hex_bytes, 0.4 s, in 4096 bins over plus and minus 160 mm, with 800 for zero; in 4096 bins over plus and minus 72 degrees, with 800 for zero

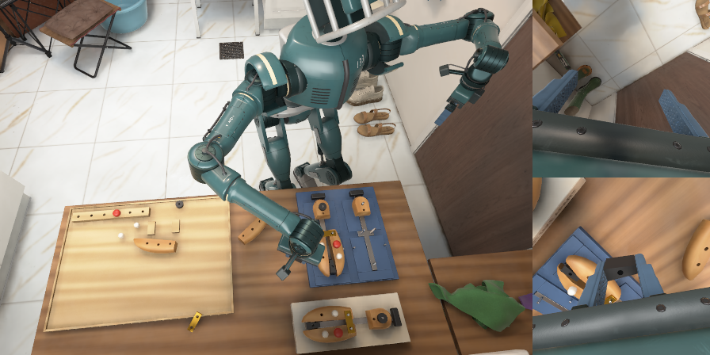R 100 870 205, 0 100 2, -92 -1 39, 37. L 607 775 659, 0 100 1, 67 0 75, 110. Base. Camera 1756, 1 89 46, 100 -2 0

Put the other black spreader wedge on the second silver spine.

5BA34A809800803ACBFFF800800800800800800000800800800
